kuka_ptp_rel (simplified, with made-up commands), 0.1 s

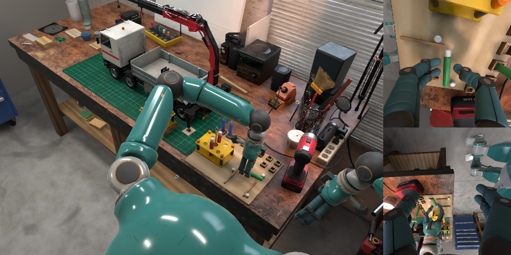R joints 118 100 -62 134 124 -78 -108, 360 -191 989, 4 33 -94, -99 12 0, 110, tips 0 -64 146, 12 63 147, -12 63 147. L joints 131 50 -95 104 -75 75 79, 475 48 859, 0 1 -100, 100 2 0, 24, tips 0 21 145, 12 -20 147, -12 -20 147. Torso joints 367. Base. Camera -227 -184 1735, 60 41 -69, 57 -82 0

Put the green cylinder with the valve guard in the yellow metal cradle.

R: GRIP(109.9)
L: PTP_REL {A1 -0.09, A2 -0.01, A3 -0.05, A4 -0.04, A5 -0.08, A6 -0.07, A7 -0.04}
L: GRIP(23.8)
